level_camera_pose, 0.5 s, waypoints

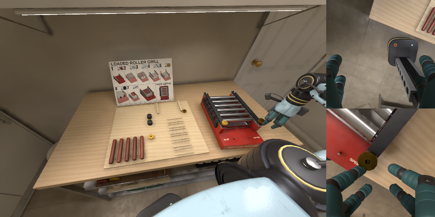R 530 430 328, -1 100 0, 73 1 68, 31, tips 17 -29 132, 19 19 130, -19 22 131, -19 -22 131. L -440 172 20, 0 100 0, 88 0 48, 112, tips 19 66 131, 19 -66 131, -19 -66 131, -19 66 131. Base. Head -28 46. Camera 560, 0 72 70, 100 0 0
R633608332499600500573501568031t500500500i500500500m500500500r500500500 L390543255500600500588500548112t500500500i500500500m500500500r500500500 B500500500 E500500

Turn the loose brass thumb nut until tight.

R623608328499600500573500568023t502510498i500503501r500501500 L390543256500600500588500548112 B500500502
